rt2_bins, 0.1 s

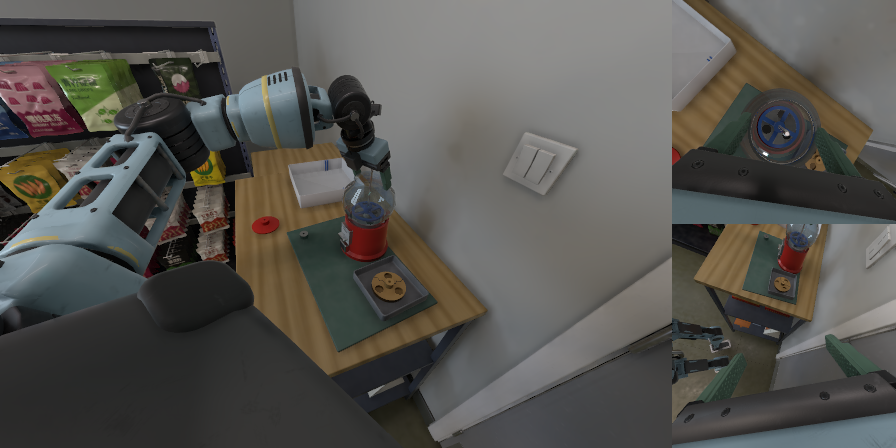R 310 -193 1215, 38 50 -78, 92 -11 38, 110. L 617 310 1091, 45 -5 -89, -12 -99 0, 88. Base. Head 39 40. Camera 157 54 1369, 60 48 -64, 63 -78 0

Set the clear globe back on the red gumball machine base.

0 128 128 128 128 128 128 0 128 128 128 128 128 128 59 128 128 128 128 128
